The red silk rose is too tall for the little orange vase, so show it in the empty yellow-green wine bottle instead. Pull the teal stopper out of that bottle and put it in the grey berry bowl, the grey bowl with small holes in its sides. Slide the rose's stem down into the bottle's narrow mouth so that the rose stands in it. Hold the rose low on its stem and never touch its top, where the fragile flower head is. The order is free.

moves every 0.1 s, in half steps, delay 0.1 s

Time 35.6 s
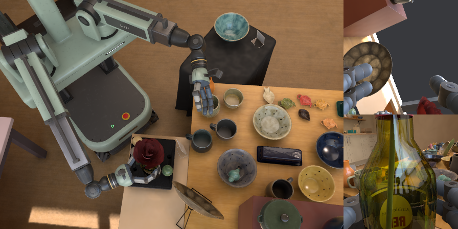C567 R467808326591504541542499409061t500459645i512536646m488537646e401796321 L519755362507523403458412477066t500542645i512459647m488459646e493743434

hold
R498498501t500527495i500476494m500476494
Rt500508499i500493499m500493499
Rt500499500i500501500m500501500
Rt500497500i500503500m500503500
R500498500t500495500i500506500m500506500
Rt500482500i500520500m500520500
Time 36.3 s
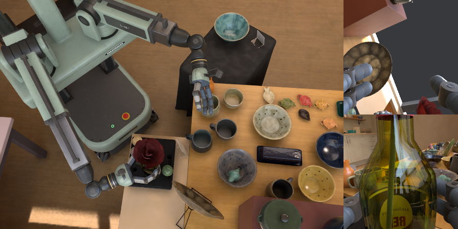C567 R467808326591504541542499409067t500456645i512539646m488540646e401796321 L519755362507523403458412477066t500542645i512459647m488459646e493743434

Rt500476500i500526500m500526500
Rt500484500i500520500m500519500
Ri500509500
hold
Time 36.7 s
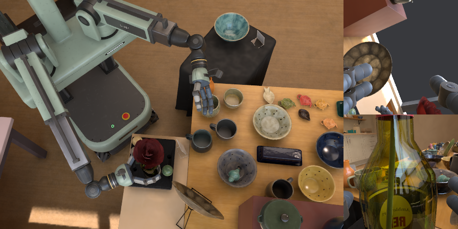C567 R467808326591504541542499409110t500435645i512563647m488563647e401796321 L519755362507523403458412477066t500542645i512459647m488459646e493743434

hold
hold
hold
hold
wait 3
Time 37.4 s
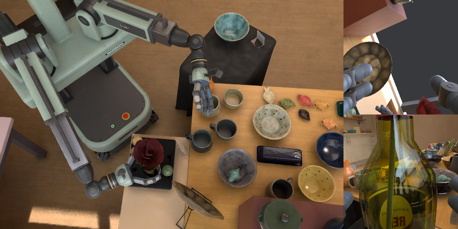C567 R467808326591504541542499409110t500436645i512563647m488563647e401796321 L519755362507523403458412477066t500542645i512459647m488459646e493743434

R497498500
R492496496
R478494490
R465490483
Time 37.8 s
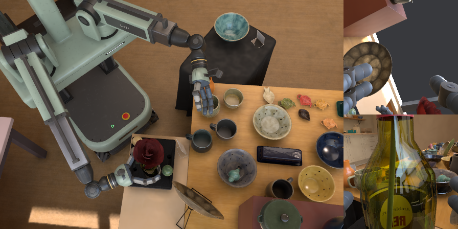C567 R467808326591504541542499409110t500436645i512563647m488563647e401796321 L519755362507523403458412477066t500542645i512459647m488459646e493743434

R445486476
R433482470
R423480465
R421478465
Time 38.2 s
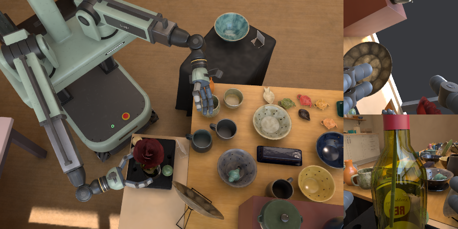C567 R458806322591504541541499409110t500436645i512563647m488563647e394794318 L519755362507523403458412477066t500542645i512459647m488459646e493743434

R425480467
R432480469
R448486476
R465490483
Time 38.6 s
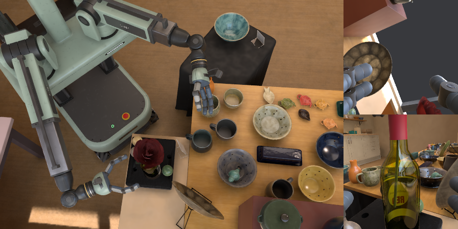C567 R446803316591504541541499409110t500436645i512563647m488563647e384792314 L519755362507523403458412477066t500542645i512459647m488459646e493743434

R482494491
hold
hold
hold
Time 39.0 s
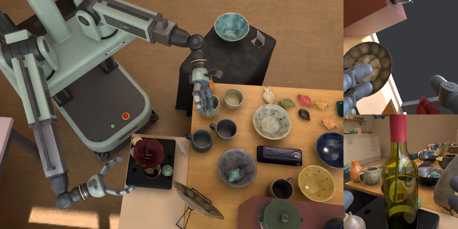C567 R442802315591504541542499409110t500436645i512563647m488563647e380791312 L519755362507523403458412477066t500542645i512459647m488459646e493743434

hold
hold
hold
hold
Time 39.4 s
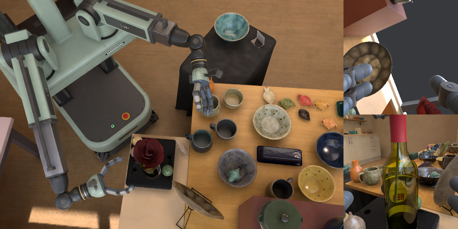C567 R442802315591504541542499409110t500436645i512563647m488563647e380791312 L519755362507523403458412477066t500542645i512459647m488459646e493743434

hold
hold
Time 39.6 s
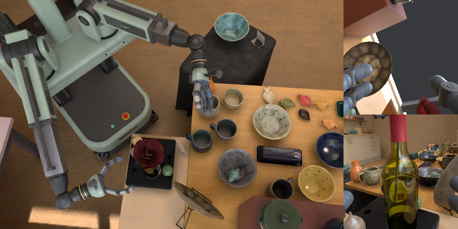C567 R442802315591504541542499409110t500436645i512563647m488563647e380791312 L519755362507523403458412477066t500542645i512459647m488459646e493743434

hold
hold
hold
hold
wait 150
done
